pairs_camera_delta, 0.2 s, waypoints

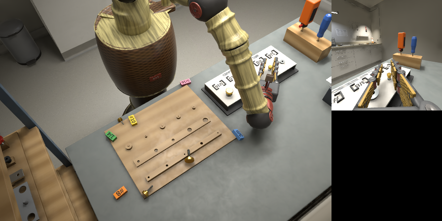R 413 -185 1062, 34 -76 56, 94 21 -29, 26. Base. Camera 891, -9 -57 -81

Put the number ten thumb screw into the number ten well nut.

position x=-119 y=+29 z=-12 rotation rx=-20.7 ry=+7.2 rz=-1.0 grip=+1 | base forward=+0 left=+1 turn_left=+0.0
